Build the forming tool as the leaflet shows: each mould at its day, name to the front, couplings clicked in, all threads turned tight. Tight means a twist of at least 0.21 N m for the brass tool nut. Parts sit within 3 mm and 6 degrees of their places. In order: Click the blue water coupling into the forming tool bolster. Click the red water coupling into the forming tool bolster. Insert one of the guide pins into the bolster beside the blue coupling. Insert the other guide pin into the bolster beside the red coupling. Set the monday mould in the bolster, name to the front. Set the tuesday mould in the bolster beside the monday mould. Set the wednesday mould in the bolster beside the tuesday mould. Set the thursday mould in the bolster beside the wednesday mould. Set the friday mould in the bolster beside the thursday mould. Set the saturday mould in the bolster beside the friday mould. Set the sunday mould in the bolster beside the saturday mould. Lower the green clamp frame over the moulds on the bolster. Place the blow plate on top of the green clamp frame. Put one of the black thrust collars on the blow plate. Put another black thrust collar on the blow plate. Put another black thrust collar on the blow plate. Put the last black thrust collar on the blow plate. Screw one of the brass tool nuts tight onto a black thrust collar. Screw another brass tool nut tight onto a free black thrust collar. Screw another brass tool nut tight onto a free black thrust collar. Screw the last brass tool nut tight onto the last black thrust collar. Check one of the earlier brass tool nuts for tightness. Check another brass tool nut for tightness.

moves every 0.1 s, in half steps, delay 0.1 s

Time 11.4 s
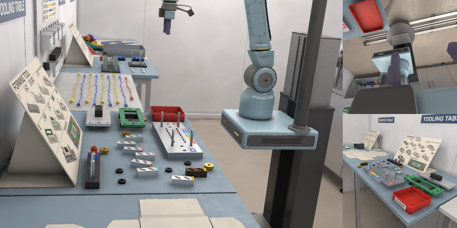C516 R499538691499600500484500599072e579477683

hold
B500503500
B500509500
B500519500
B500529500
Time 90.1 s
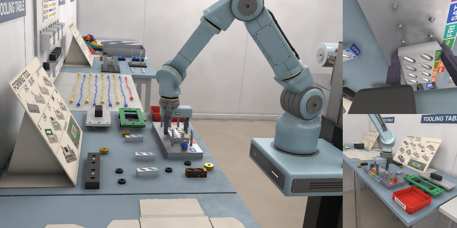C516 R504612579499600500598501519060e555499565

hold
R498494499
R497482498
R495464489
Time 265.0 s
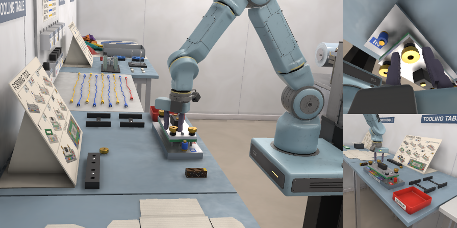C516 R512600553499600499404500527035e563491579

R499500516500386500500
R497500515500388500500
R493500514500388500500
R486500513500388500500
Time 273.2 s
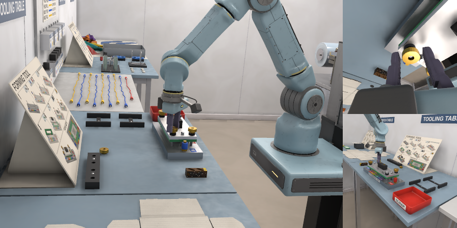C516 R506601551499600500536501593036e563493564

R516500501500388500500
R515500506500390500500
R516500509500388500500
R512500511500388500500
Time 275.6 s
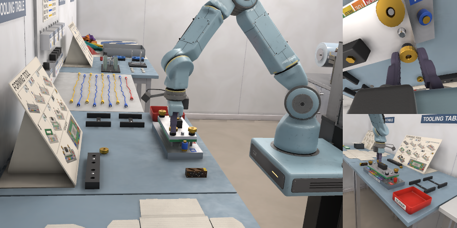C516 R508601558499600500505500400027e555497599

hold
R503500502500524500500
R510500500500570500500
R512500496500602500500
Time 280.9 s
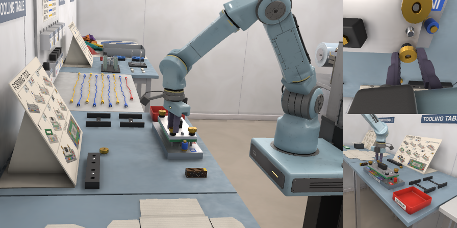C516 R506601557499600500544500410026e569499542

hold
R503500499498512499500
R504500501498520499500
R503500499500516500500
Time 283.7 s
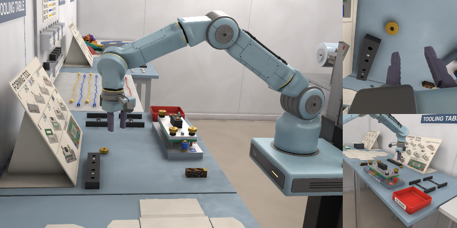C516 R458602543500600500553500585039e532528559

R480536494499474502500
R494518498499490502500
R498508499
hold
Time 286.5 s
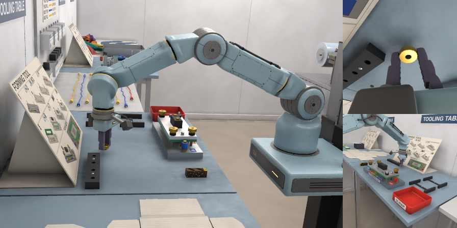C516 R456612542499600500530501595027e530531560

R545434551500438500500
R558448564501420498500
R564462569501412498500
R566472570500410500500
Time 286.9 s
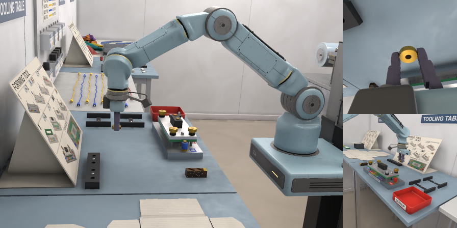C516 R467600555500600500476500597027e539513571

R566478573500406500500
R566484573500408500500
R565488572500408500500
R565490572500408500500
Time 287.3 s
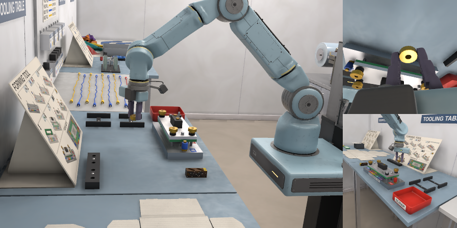C516 R480597569499600500425500566027e546503583

R566490573500406500500
R566492573500408500500
R565492572500408500500
R566492573501406498500
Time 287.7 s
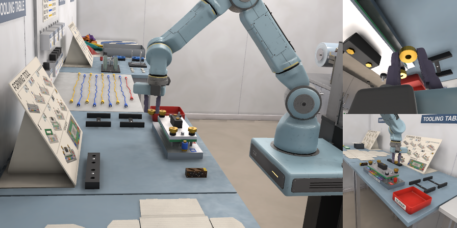C516 R494595584499600500400499502027e557495597

R566490573499408497500
R565492572498408499500
R559496565500416500500
R554502559500424500500
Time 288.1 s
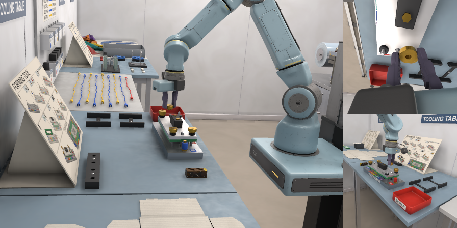C516 R510593601499600500426500433027e571489611

R539510542500444500500
R523516526500466500500
R510512510500484500500
hold
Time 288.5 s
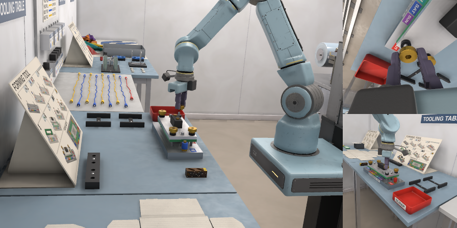C516 R516596608499600500449500414027e575488615

hold
hold
R495502504
R492504509499502497500
R493506507
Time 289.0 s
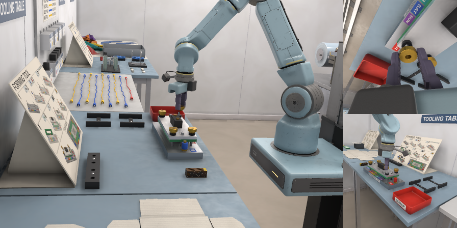C516 R515596608500600500448500414027e574489616

R499508502
R501508498
R500508500
R500508500
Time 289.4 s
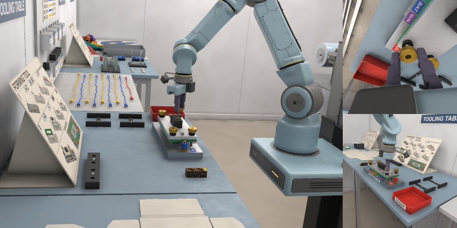C516 R515598609500600500448500414027e572490617

R500508500
R500506500
R501506498500506500500
R505504496500546500500
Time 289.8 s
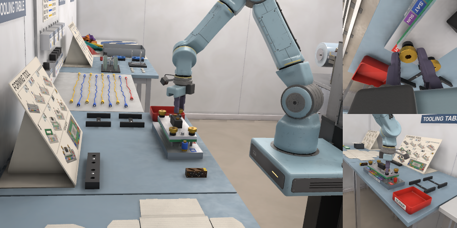C516 R515599609500600500448500415027e572490617

R510500492500588500500
R510500490500608500500
R508502488500612500500
R505502486500614500500
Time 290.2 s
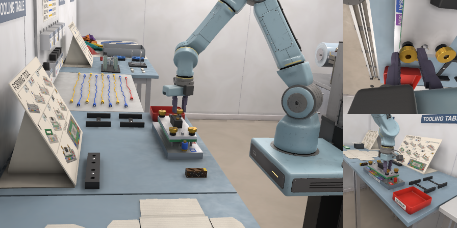C516 R516600607500600499407500463027e572489612

R502502487501614498500
R500502486501614498500
R497502486500614500500
R494502488501614498500
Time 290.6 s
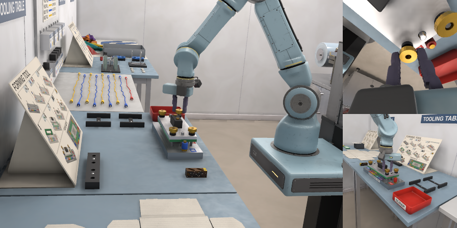C516 R516600604499600499416500555027e570487602

R492502490501616498500
R493502493500596500500
R495502497500568500500
R497502498501546498500
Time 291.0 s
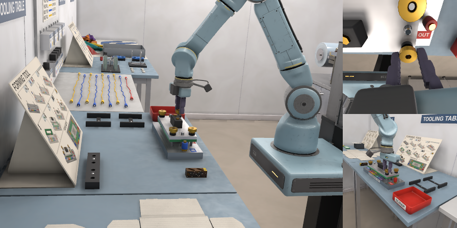C516 R515600603499600500466500594027e569487596

R497500498501540498500
R497500498500540500500
R497500498500540500500
R496502499501558498500
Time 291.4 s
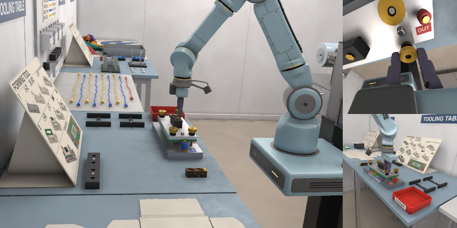C516 R514600602499600500501500600027e567488593

R492502502501590498500
R491502503501614498500
R489502505501620498500
R493502507501618498500
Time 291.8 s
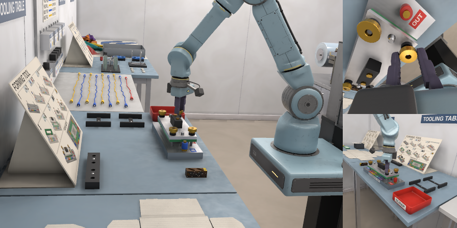C516 R511600603499600500570501572027e565489587

R493502510501618498500
R496500509501600498500
R498500506501568498500
R501500503500546500500
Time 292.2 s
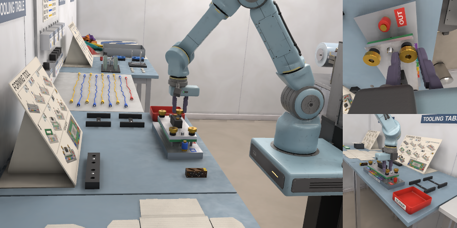C516 R510600605499600501600501509027e562491581

R501500503500540500500
R502500504499538497500
R501500503498540499500
R504500505500560500500
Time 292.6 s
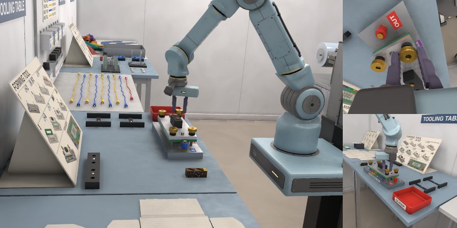C516 R510600606499600500598501479027e561492578

R504500508501590498500
R508500510498612499500
R510500510500618500500
R511500505500598500500
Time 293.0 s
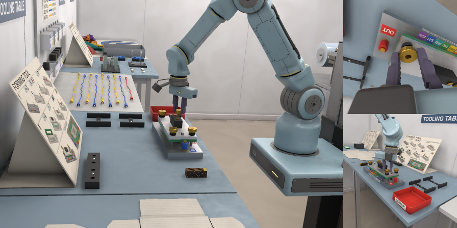C516 R511600608500600500556501417027e559494571

R508500503500566500500
R506500499500546500500
R506500499500540500500
R506500499500540500500
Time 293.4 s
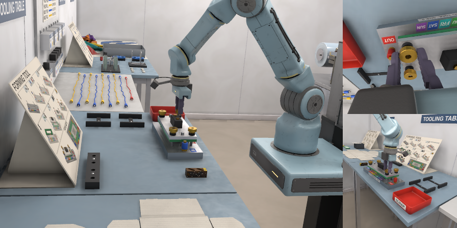C516 R513600609500600500518500402027e558496566

R506500499500538500500
R508500498500558500500
R511500498500590500500
R513500495501610498500
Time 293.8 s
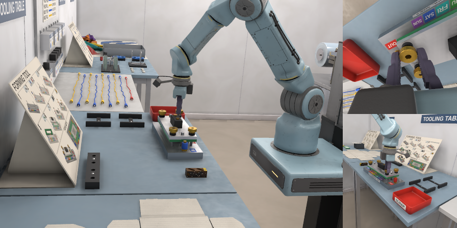C516 R514600609500600500481500402027e557498562

R513500492500616500500
R510500492500588500500e490528459
R505500496500540500500
hold
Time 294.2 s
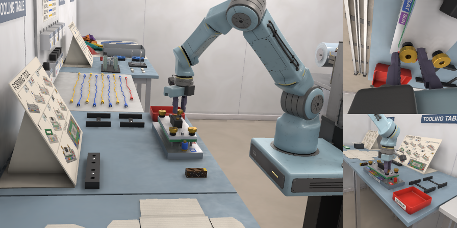C516 R516600608500600500421500439027e554505551

R501500498
R501500498500500500510
R501500498500500500508
hold
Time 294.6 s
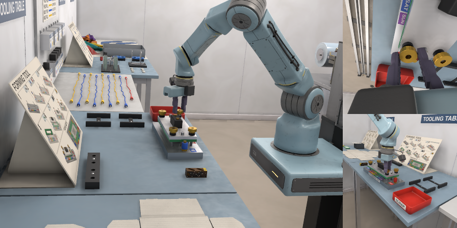C516 R516600608500600500421500439035e554505551

hold
R498500499498498499500
R498500503500470500500
R495500511500424500500
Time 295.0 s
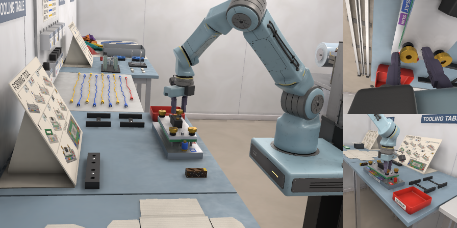C516 R516600608500600500422500437035e554505551

R491500513500394500500
R486500510500388500500
R484500501500388500500
R483498500499388502500
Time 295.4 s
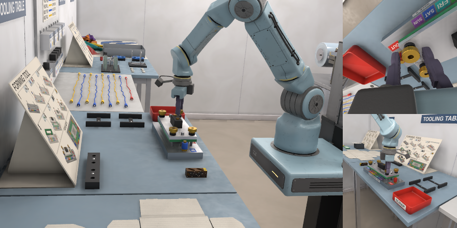C516 R513600610500600501498501400035e557498564

R484498499497386501500
R486500493498386499500
R488500489500390500500
R489500488500388500500
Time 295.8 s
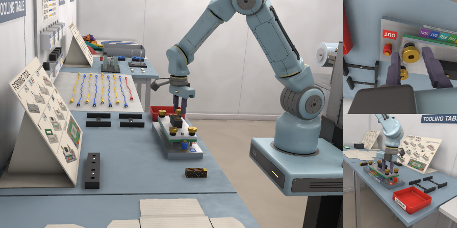C516 R510600609500600500567500426035e558495572

R492500487500390500500
R494500484500388500500
R501500484498388499500
R504500483498388499500
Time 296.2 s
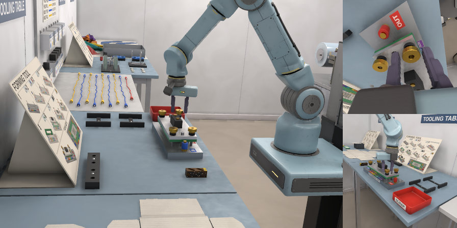C516 R509600605500600500599500511035e561491581

R506500485500388500500
R507500486500388500500
R511500488500390500500
R513500492500388500500
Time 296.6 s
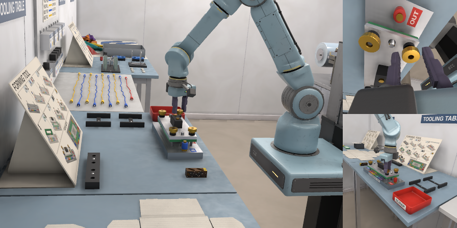C516 R510600603500600500566500575035e564490586

R516500494498388499500
R517500497498386499500
R516500501499388502500
R517500504499390502500
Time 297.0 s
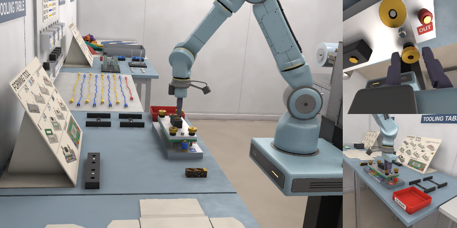C516 R514600602500600500478500597035e568488594

R516500509500386500500
R512500511500386500500
R511500512500386500500
R509500516500388500500
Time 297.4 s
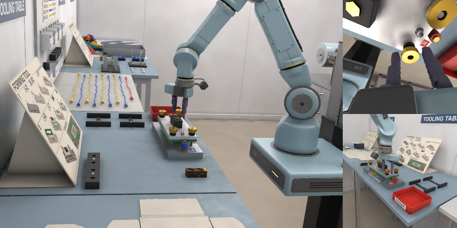C516 R517600603500600500417500556035e570487600

R503500517498388499500
R500500517498390499500
R496500517499390502500
R493500514499388502500
